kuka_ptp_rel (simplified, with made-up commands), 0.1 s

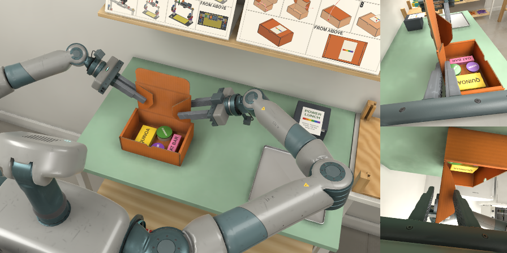R joints 91 49 -98 99 -34 43 -69, 623 -79 143, 0 88 -47, -100 1 0, 44. L joints 75 47 -73 97 128 -53 -56, 627 74 142, -1 -88 -47, -100 1 0, 7. Torso joints 610. Base. Camera -221 -387 1157, 60 20 -78, 34 -94 1

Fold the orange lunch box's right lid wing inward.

R: PTP_REL {A1 4.92, A2 2.04, A3 -1.95, A4 3.36, A5 -5.52, A6 -0.74, A7 6.30}
R: GRIP(44.1)
L: PTP_REL {A1 -0.05, A2 0.08, A3 0.05, A4 0.02, A5 0.06, A6 -0.02, A7 -0.09}
L: GRIP(0.0)
